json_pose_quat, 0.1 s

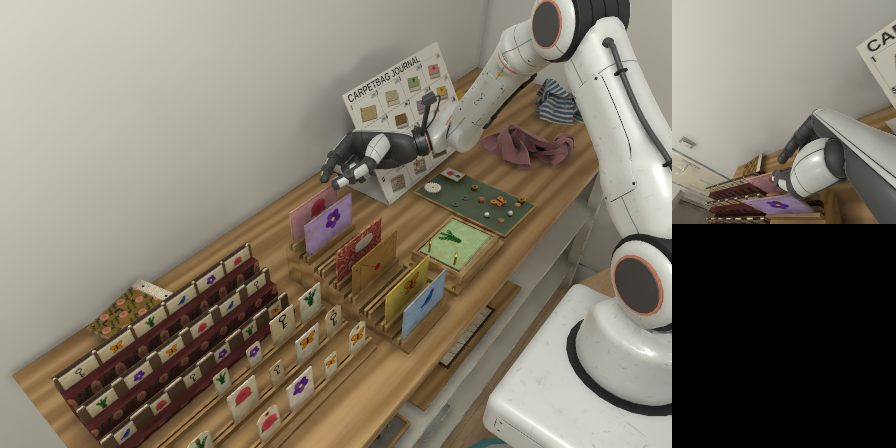R 681 -50 1003, 4 96 -28, 99 -7 -10, 2, tips 21 49 177, 22 84 178, 9 62 105, -14 57 94, -30 55 84. Base. Camera 62 594 1634, 53 -55 -65, -74 -67 -3
{"arm": {"position": [0.681, -0.050, 1.003], "rotation": [0.438, -0.607, -0.521, -0.411], "gripper": 0.002, "thumb": [0.021, 0.049, 0.177], "index": [0.022, 0.084, 0.178], "middle": [0.009, 0.062, 0.105], "ring": [-0.014, 0.057, 0.094], "little": [-0.030, 0.055, 0.084]}, "base": [0.000, 0.000, 0.000]}

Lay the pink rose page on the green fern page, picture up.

{"arm": {"position": [0.680, -0.050, 0.989], "rotation": [0.437, -0.607, -0.521, -0.411], "index": [0.023, 0.084, 0.178], "middle": [0.009, 0.061, 0.105], "little": [-0.031, 0.056, 0.084]}}
